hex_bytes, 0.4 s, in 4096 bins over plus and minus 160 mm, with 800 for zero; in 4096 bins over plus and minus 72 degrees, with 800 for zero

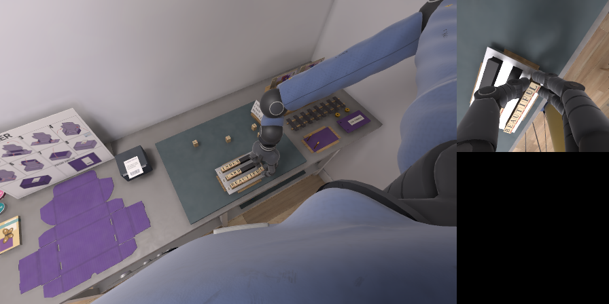R 143 833 389, 2 100 -3, 79 -3 -61, 7, tips 0 -17 176, 15 7 177, -15 19 178. Head -19 60. Camera 895, 0 87 49, 100 0 0

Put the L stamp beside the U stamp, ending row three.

8087FC826800800801FFF800800800800800800800800800800800
